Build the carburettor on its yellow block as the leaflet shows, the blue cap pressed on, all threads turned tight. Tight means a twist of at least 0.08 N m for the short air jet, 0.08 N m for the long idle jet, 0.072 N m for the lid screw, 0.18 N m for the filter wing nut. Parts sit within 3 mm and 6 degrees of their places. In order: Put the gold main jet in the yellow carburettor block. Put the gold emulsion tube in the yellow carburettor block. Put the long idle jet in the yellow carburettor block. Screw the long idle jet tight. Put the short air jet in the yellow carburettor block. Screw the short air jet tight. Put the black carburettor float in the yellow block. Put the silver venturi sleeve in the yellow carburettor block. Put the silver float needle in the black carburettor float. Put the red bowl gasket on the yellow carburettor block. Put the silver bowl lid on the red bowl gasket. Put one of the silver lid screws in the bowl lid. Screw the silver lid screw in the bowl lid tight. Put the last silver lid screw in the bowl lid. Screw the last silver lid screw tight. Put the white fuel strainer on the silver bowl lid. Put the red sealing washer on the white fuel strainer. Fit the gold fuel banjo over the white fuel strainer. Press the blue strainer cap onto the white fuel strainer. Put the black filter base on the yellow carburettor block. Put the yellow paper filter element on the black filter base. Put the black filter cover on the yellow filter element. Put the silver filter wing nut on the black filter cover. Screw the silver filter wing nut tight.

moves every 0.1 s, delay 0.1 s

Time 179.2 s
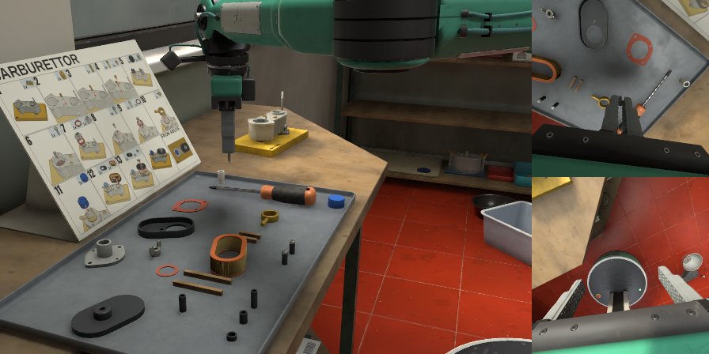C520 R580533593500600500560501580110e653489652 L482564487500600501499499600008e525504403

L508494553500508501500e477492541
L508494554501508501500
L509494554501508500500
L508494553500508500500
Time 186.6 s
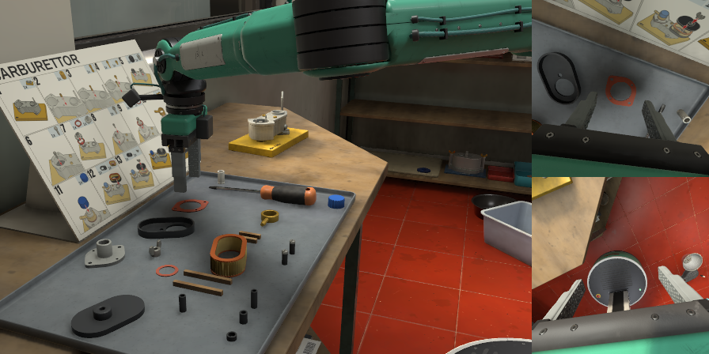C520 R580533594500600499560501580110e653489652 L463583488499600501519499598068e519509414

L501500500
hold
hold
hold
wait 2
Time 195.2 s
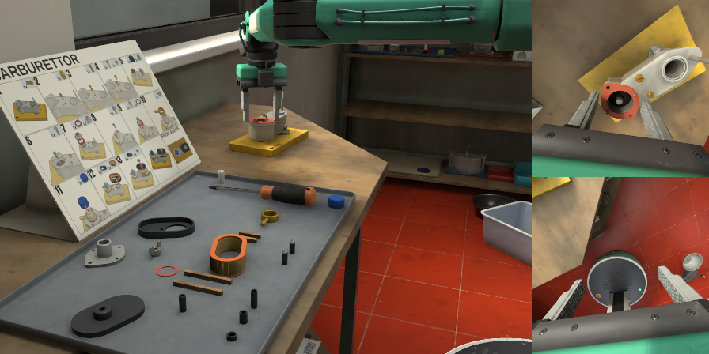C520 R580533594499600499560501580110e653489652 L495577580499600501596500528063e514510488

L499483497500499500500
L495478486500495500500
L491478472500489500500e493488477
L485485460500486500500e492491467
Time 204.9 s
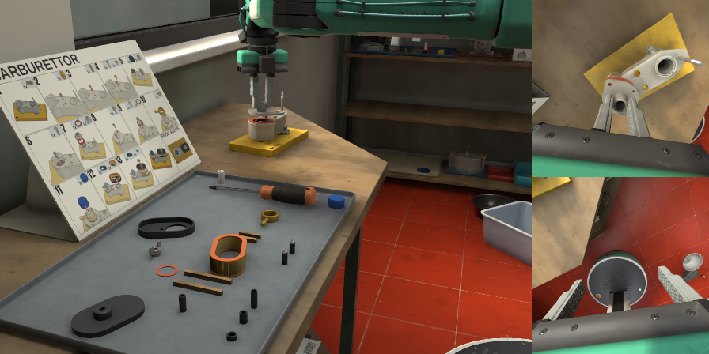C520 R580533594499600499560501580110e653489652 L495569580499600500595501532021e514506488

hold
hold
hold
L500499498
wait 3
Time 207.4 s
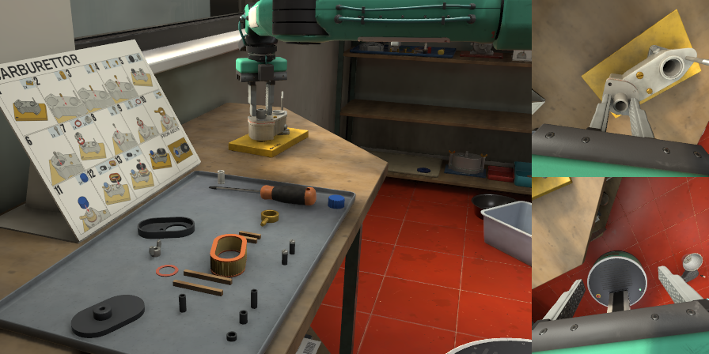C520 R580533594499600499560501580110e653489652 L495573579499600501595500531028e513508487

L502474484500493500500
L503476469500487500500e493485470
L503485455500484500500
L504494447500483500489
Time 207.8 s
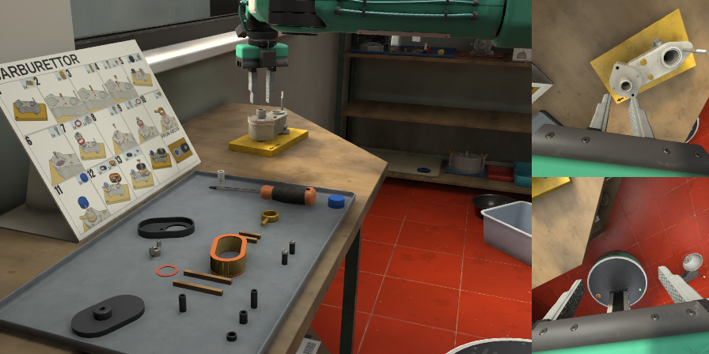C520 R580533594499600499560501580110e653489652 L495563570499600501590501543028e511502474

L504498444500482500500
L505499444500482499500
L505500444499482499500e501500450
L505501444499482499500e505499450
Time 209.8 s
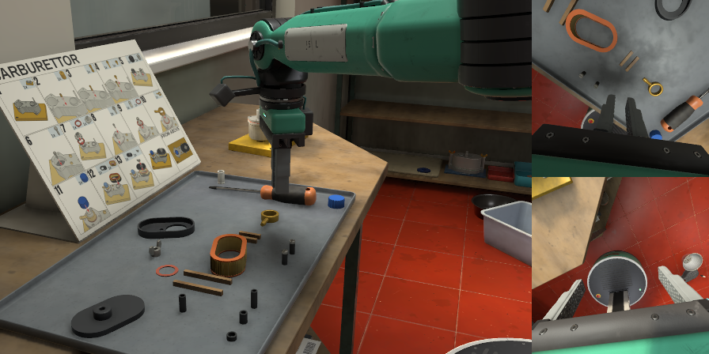C520 R580533593500600499560501580110e653489652 L503573449500600500476499597017e559506371

L503516465500487500500e524503487
L503519478499491500500e511498494
L502514491
L501506498500499501500
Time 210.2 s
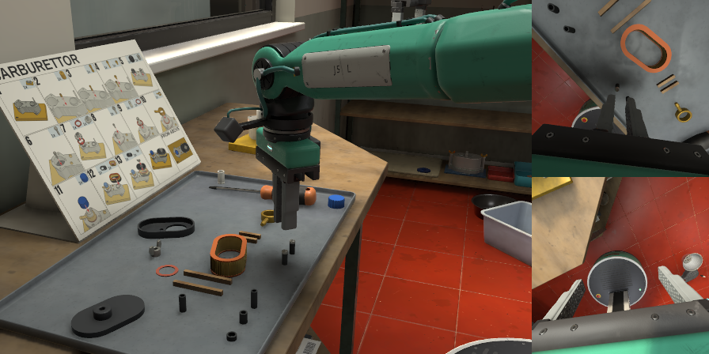C520 R580533593500600499560501580110e653489652 L505581435500600500459500591017e566507367

L501501500
L501500500500500500500
hold
hold
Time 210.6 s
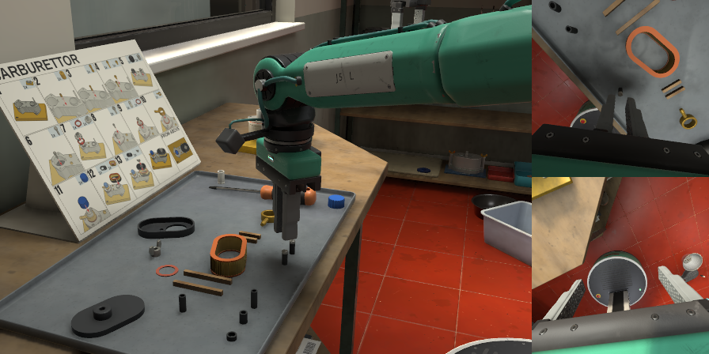C520 R580533593500600499560501580110e653489652 L504582435500600501459499591017e566507367

hold
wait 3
L502498501
hold
L501499501
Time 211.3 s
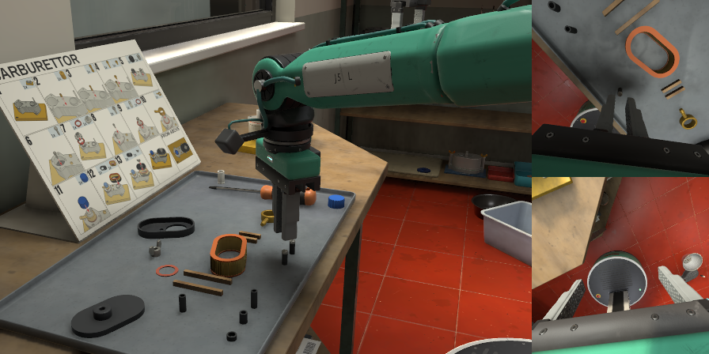C520 R580533593500600499560501580110e653489652 L505582435500600501459499591017e566507367

hold
hold
L501507499
L501514499
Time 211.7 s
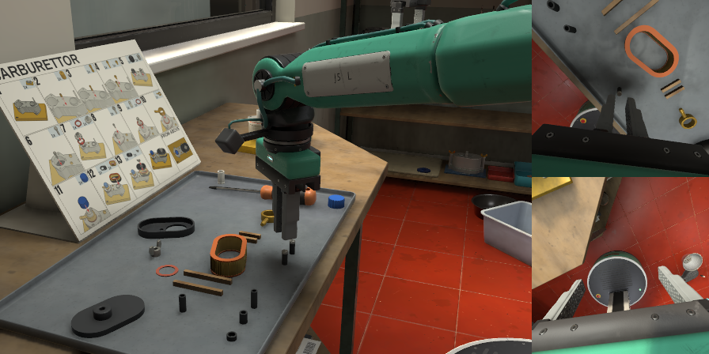C520 R580533593500600499560501580110e653489652 L504582435499600501459499591017e566507368

L501514499
L502511500
L502506500
hold
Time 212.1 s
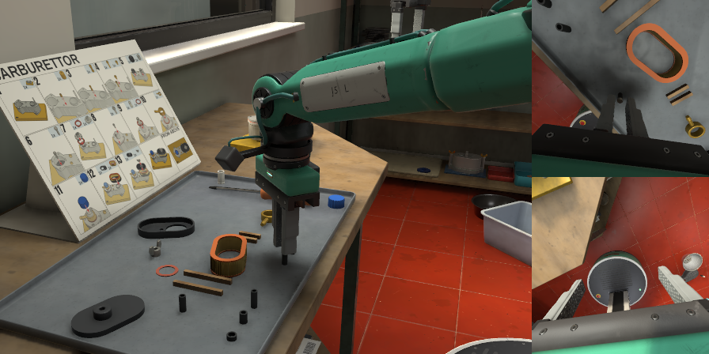C520 R580533593500600499560501580110e653489652 L504589435500600501459499591017e565506368

L501499500
L501499500500500501483
hold
hold
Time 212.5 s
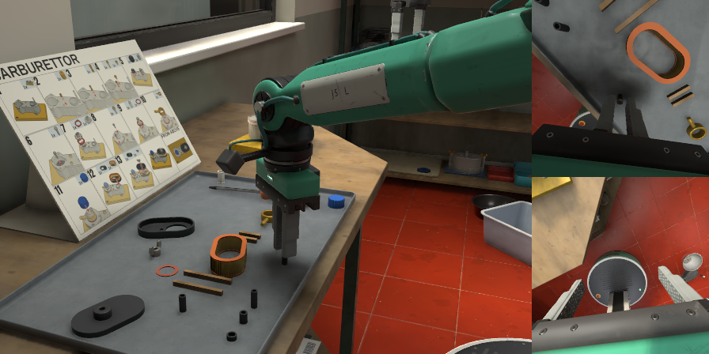C520 R580533593500600499560501580110e653489652 L504589435499600501459499591008e565506368

hold
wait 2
L501496500
L501493500
L501490500
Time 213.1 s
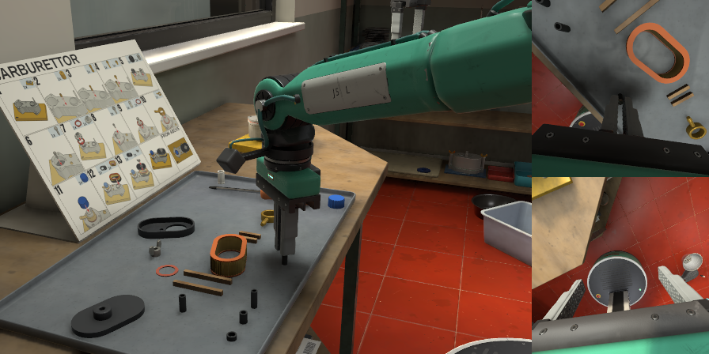C520 R580533593500600499560501580110e653489652 L504588435499600501459499591008e565506368

L501488500
L501482501
L501476503
L501472515500501500500
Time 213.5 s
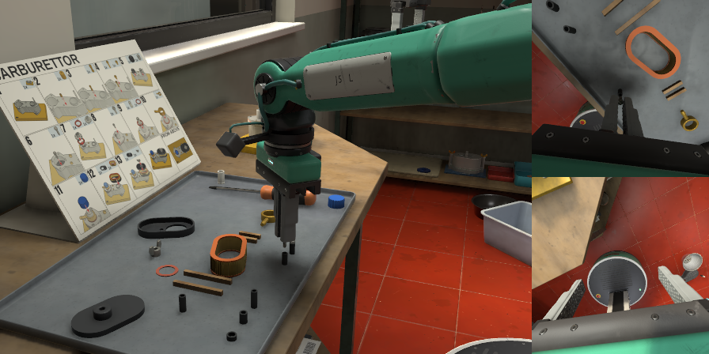C520 R580533593500600500560501580110e653489652 L504580435499600501459499591008e567506367

L500473528499503500500
L499479542499504499500
L500487551500504499500
L500490553500504500500
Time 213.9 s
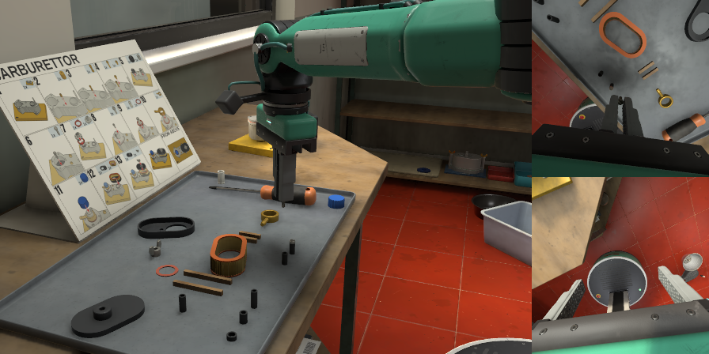C520 R580533594500600500560501580110e653489652 L504572449499600500463500593008e559506371

L500491554501504501500
L500491554501504501500
Re499502500 L500491554500504500500e460496538
L500491554500505500500
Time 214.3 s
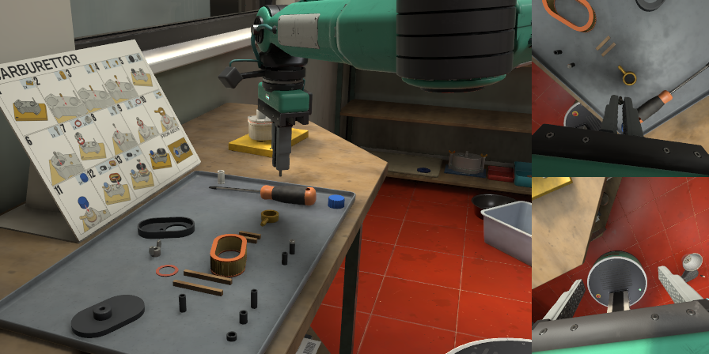C520 R580533593500600500560501580110e653490652 L504568476499600500470500595008e537506389

L499491554501505500500
L500492553501504500500
L501491553500504500500
L500491554500504501500e472494551
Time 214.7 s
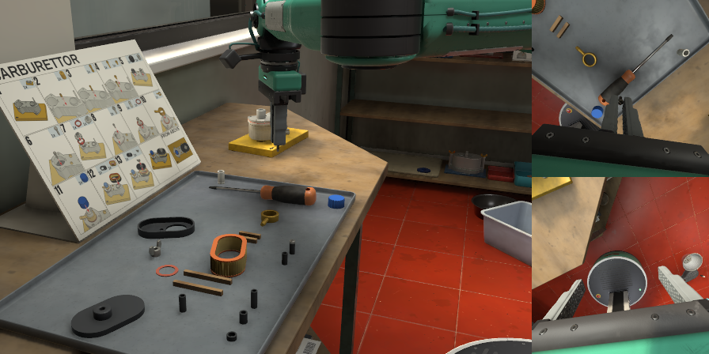C520 R580533593500600500560501580110e653490652 L503565500500600500476500597008e522504409

L499491555501504501500e476493551
L500492554501504500500e480493550
L500493554501504500500
L500494554500504501500
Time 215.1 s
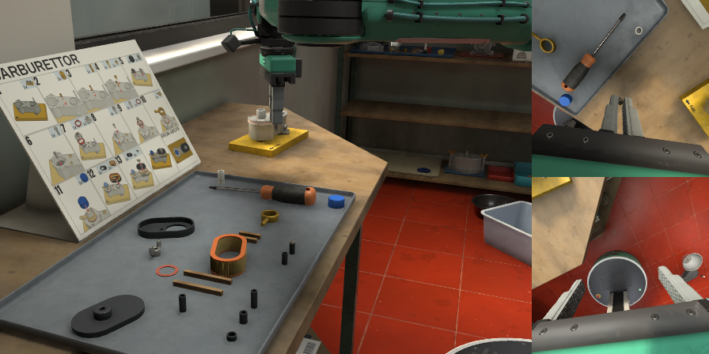C520 R580533594500600500560501580110e653490652 L502561524500600501482499598008e513501431

L500496554500504501500
L500497554501505500500
L500498554501505500500
L500499554501504501500e499498555
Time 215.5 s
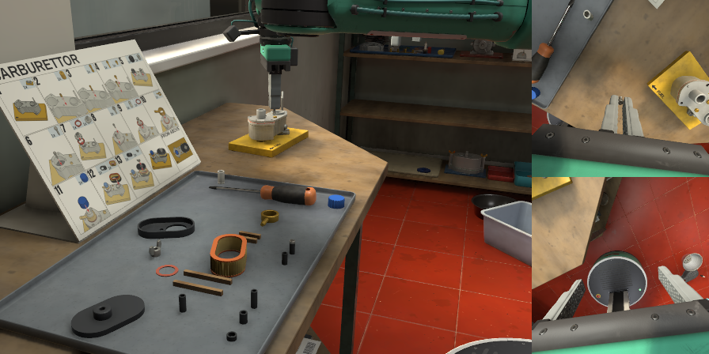C520 R580533594500600500560501580110e653490652 L502560549500600500489500599008e509501455

L499500553501504501500
L499503552500504501500
L500509548500504501500
L500515533501503501500
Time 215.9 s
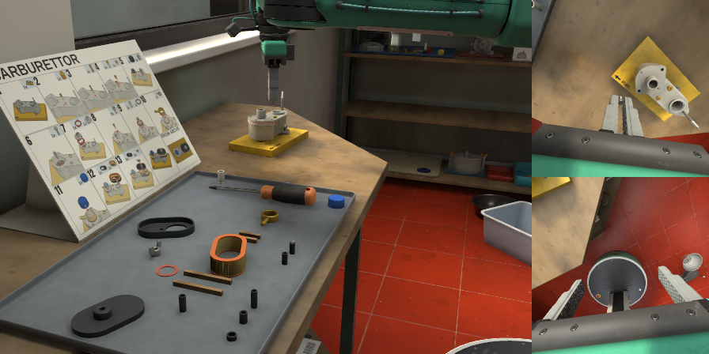C520 R580533594500600499560501580110e653490652 L502562572500600500495500600008e511502479

L500519515
L499515504501501500500
L500508500
L500504499
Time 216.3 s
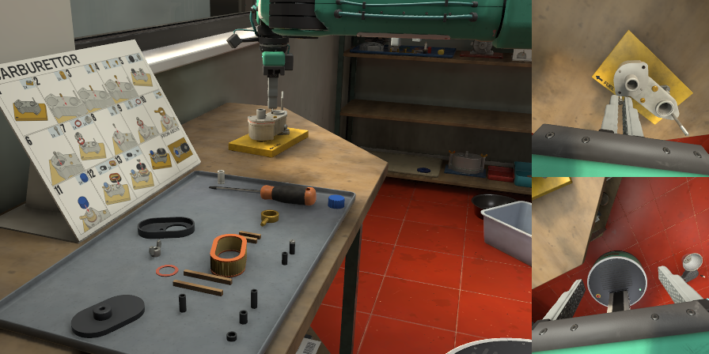C520 R580533594499600499560501580110e653490652 L502569576500600501497499600008e512506483

hold
L500500499
L501500499
hold
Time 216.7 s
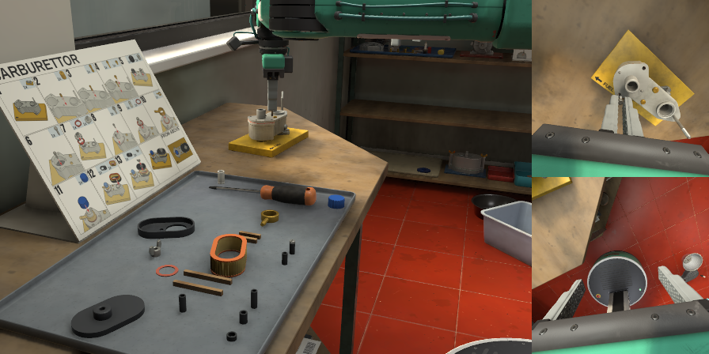C520 R580533594499600499560501580110e653490652 L502570576500600501497499600008e512506483

hold
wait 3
L500499498
hold
hold
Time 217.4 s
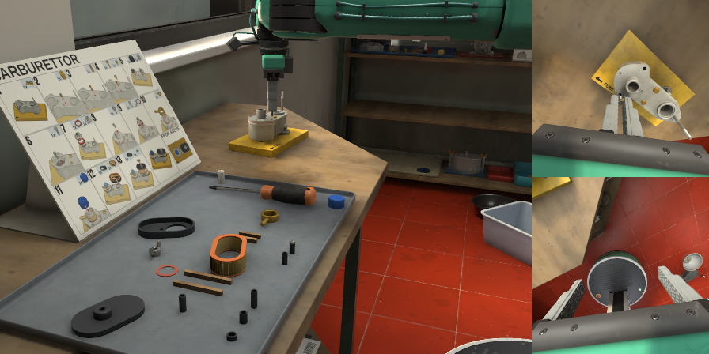C520 R580533594499600499560501580110e653490652 L501570576500600501497499600008e512506483

hold
L501500499
L500502499499500501500
L500504498
L501504499
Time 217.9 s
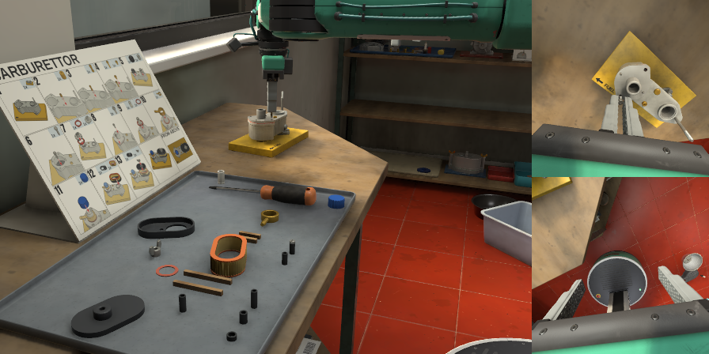C520 R580533594499600499560501580110e653490652 L501571576499600500497500600008e512507483

L501504499e500499503
Re500498500 L501503499e501500503
L500502499
L500504499
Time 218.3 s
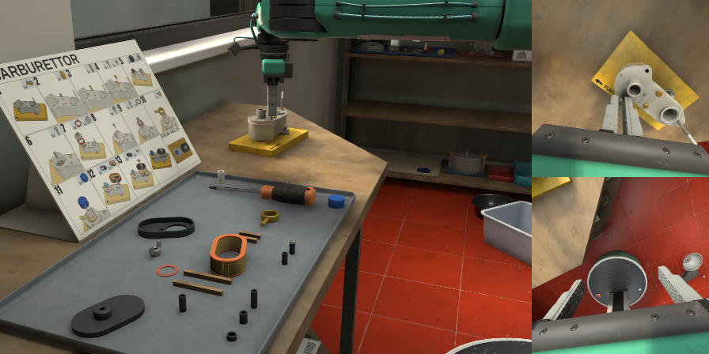C520 R580533594499600499560501580110e653489652 L501573576499600500497500600008e512507483

L501505499
L501505500
hold
L500499499
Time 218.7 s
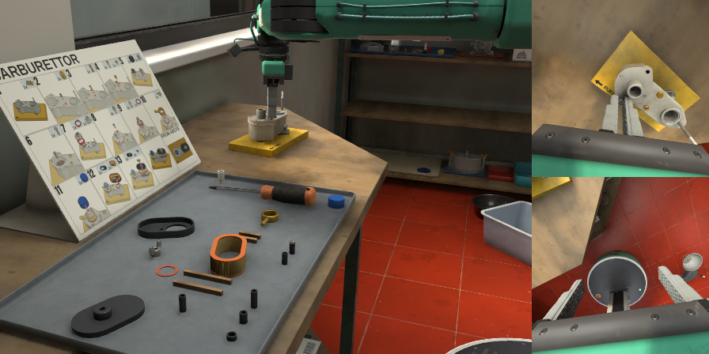C520 R581533594499600499560501580110e653489652 L501573576498600500497500600008e513507483

hold
L501500499
hold
hold
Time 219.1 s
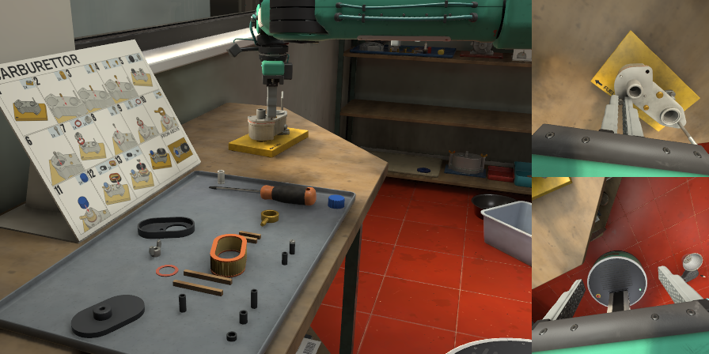C520 R580533594500600499560501580110e653489652 L501573576499600500497500600008e512507483

hold
L501498499
L501497499
hold
L501497500
hold
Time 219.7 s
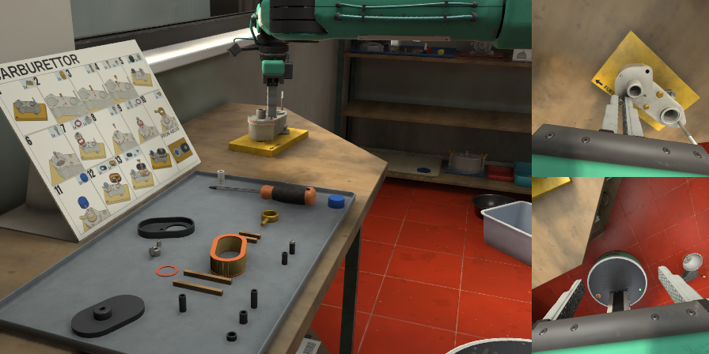C520 R580533594500600499560501580110e653489652 L501573576499600500497500600008e512507483

hold
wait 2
L501499499501500500500
L502500499
L501502499
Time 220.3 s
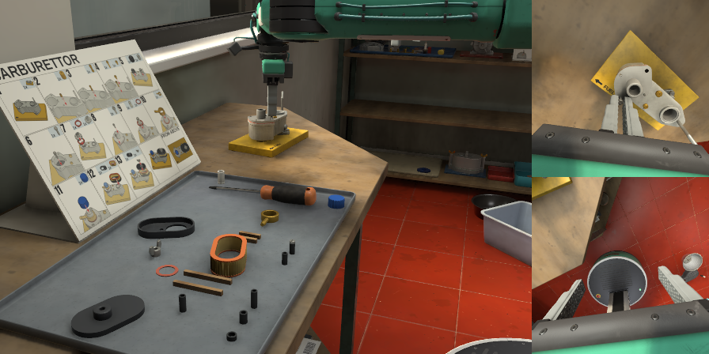C520 R580533594499600499560501580110e653489652 L501572576499600501497499600008e512507483

L501504500
L501505500
L501503500
L501501499
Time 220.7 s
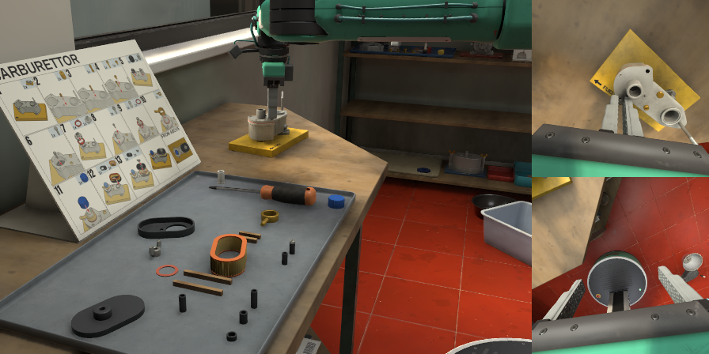C520 R580533594499600499560501580110e653489652 L501574576499600501497499600008e512508483

hold
hold
L501500499500521500500
L501500499500542500500e501501502
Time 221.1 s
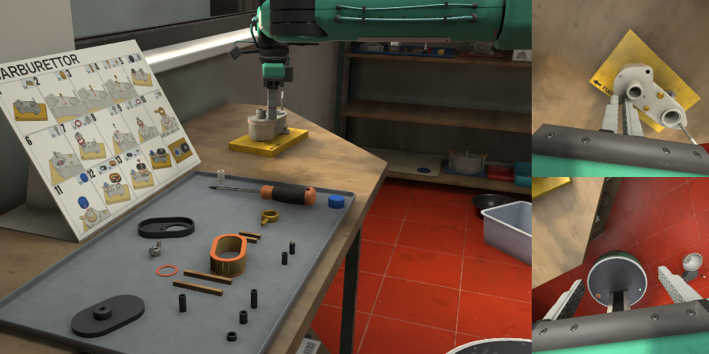C520 R580533594499600499560501580110e653489652 L501574576499600501501499600008e512508483

Re499501500 L501500499499549500500
L501500499499550500500e501501503
L501500499499550500500
L501500499499550500500
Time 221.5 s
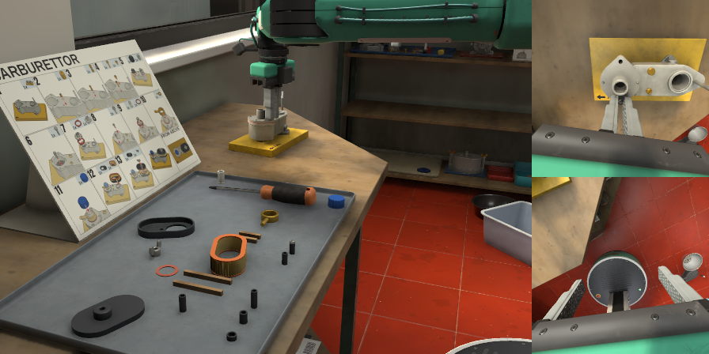C520 R580533594499600499560501580110e653489652 L501574576499600501576500565008e512508483

L501500499499549500500e501500504
L501500499499549500500
L501500499500550500500
L501500499500550500500e501501502
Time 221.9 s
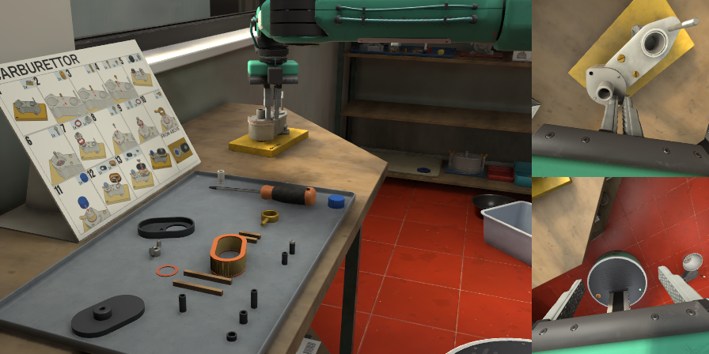C520 R580533594499600499560501580110e653489652 L501574576499600501600501505008e512508483

L500500499499550500500
L500500499499549500500
L500500499500549500500e500501502
L500500499500550500500
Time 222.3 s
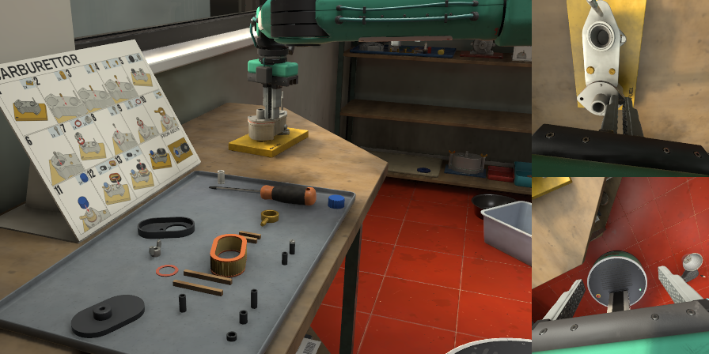C520 R580533594499600499560501580110e653488652 L501574576499600500576501435008e513509483

L500500499500550501500
L500500499500550501500e501499503
L500500499499550500500
L500500499499550500500
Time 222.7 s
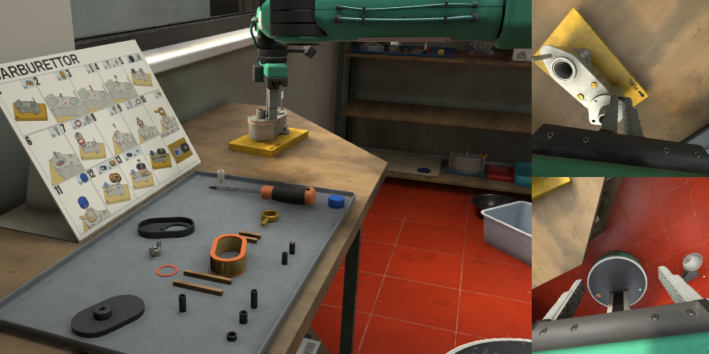C520 R580533594499600499560501580110e653488652 L501575576499600500500500400008e513508483

L500500499500549500500
L500500499500549500500e500500503
L500500499500550501500
L500500499500547501500
